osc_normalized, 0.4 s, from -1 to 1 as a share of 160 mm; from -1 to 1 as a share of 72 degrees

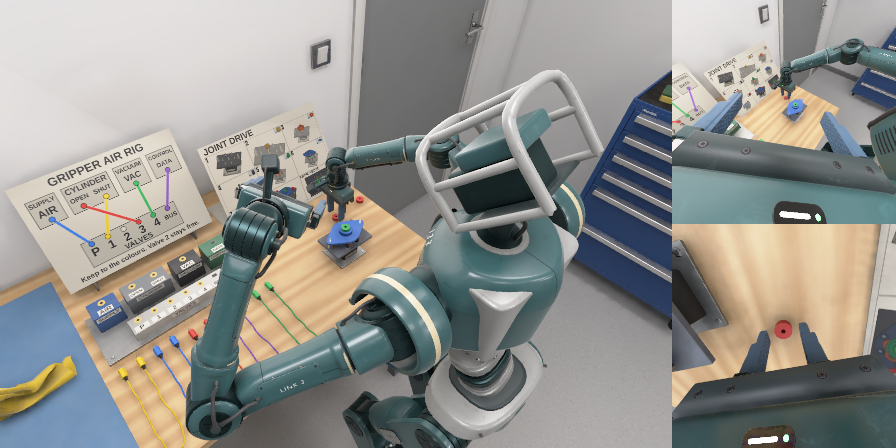R 585 -105 833, 0 0 -100, 100 1 0, 42. L 317 238 1285, 57 -70 -43, -81 -54 -21, 110. Base. Camera -188 565 1818, 53 -46 -71, -64 -77 2

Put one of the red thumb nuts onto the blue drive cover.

[-0.001, 0.002, -0.094, 0.000, 0.000, 0.000, 0.24, 0.000, 0.000, 0.000, 0.000, 0.000, 0.000, -1.00, 0.000, 0.000, 0.000]
